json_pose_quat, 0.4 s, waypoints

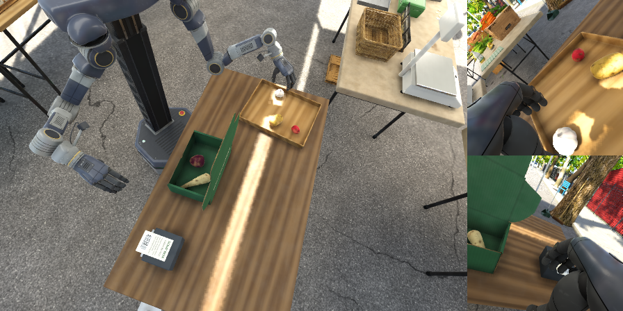R 441 -448 188, 29 25 -92, 93 13 33, 62, tips 15 8 125, 21 86 126, 4 85 125, -12 86 122, -27 88 109. L 533 425 102, 12 1 -99, -99 -7 -12, 76, tips 15 -1 125, 21 -92 125, 4 -92 126, -13 -93 122, -28 -94 108. Base. Camera 909 -422 1015, -26 36 -90, 72 69 7
{"right": {"position": [0.441, -0.448, 0.188], "rotation": [0.033, 0.630, 0.751, 0.194], "gripper": 0.062, "thumb": [0.015, 0.008, 0.125], "index": [0.021, 0.086, 0.126], "middle": [0.004, 0.085, 0.125], "ring": [-0.012, 0.086, 0.122], "little": [-0.027, 0.088, 0.109]}, "left": {"position": [0.533, 0.425, 0.102], "rotation": [0.045, -0.729, 0.682, -0.042], "gripper": 0.076, "thumb": [0.015, -0.001, 0.125], "index": [0.021, -0.092, 0.125], "middle": [0.004, -0.092, 0.126], "ring": [-0.013, -0.093, 0.122], "little": [-0.028, -0.094, 0.108]}, "base": [0.000, 0.000, 0.000]}

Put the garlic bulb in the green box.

{"right": {"position": [0.441, -0.449, 0.188], "index": [0.021, 0.086, 0.125], "middle": [0.004, 0.086, 0.125]}, "left": {"position": [0.534, 0.432, 0.100], "rotation": [0.048, -0.730, 0.680, -0.040], "thumb": [0.015, -0.002, 0.124], "index": [0.021, -0.093, 0.125], "ring": [-0.013, -0.093, 0.121], "little": [-0.028, -0.093, 0.108]}}
